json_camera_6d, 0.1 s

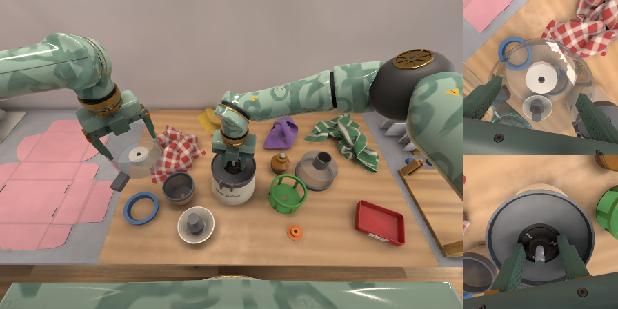R 7 28 617, 0 58 81, 99 14 -9, 44. L -246 -27 497, 0 58 82, 79 -50 36, 100. Base. Head 0 54. Camera 662, 0 -58 -81
{"right": {"position": [0.007, 0.028, 0.617], "rotation": [0.169, -0.802, 0.573, 0.986, 0.140, -0.094], "gripper": 0.044}, "left": {"position": [-0.246, -0.027, 0.497], "rotation": [-0.615, -0.644, 0.455, 0.789, -0.502, 0.356], "gripper": 0.100}, "base": [0.000, 0.000, 0.000], "head": [-0.002, 0.950]}

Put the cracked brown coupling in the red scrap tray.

{"right": {"position": [0.007, 0.028, 0.616], "rotation": [0.169, -0.802, 0.573, 0.986, 0.141, -0.094], "gripper": 0.004}, "left": {"position": [-0.246, -0.028, 0.496], "rotation": [-0.615, -0.644, 0.455, 0.789, -0.501, 0.356], "gripper": 0.105}, "base": [0.000, 0.000, 0.000], "head": [-0.001, 0.950]}
